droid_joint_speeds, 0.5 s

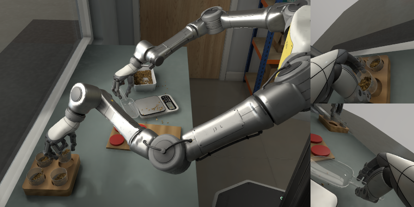R joints 66 37 -80 79 71 -27 17, 759 -44 48, 1 18 -98, 71 69 14, 15, tips 16 35 134, 26 66 135, 7 66 135, -11 47 60. L joints 46 34 -33 72 15 -93 81, 773 394 96, 0 0 -100, -55 -83 0, 46, tips 13 -18 134, 26 -80 135, 7 -80 135, -11 -47 60. Torso joints 726. Base. Camera 210 950 863, 29 -74 -61, -93 -36 0

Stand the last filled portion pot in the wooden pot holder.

[-0.05, -0.01, 0.00, -0.02, 0.00, 0.03, 0.00, 1.00, 0.000, 0.000, 0.000, 0.000, 0.000, 0.000, 0.000, 0.000, 0.000, 0.000, 0.000, 0.000, -0.04, -0.04, -0.03, -0.10, -0.04, 0.12, 0.03, 0.70, 0.000, 0.000, 0.000, 0.000, 0.000, 0.000, 0.000, 0.000, 0.000, 0.000, 0.000, 0.000, 0.000, 0.000, 0.000, 0.000]
